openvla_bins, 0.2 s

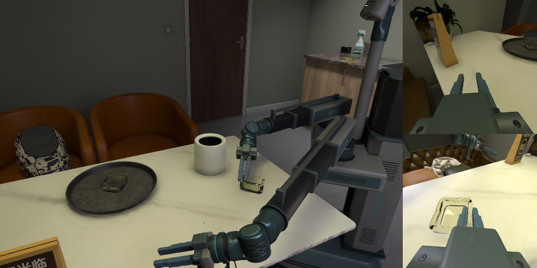R 159 171 1086, -22 78 -59, -96 -7 27, 10. L -101 310 707, -94 25 25, 13 -41 90, 28. Camera 666, -1 -91 -41

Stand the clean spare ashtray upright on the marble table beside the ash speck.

119 144 95 128 143 132 1 128 128 128 128 128 128 90
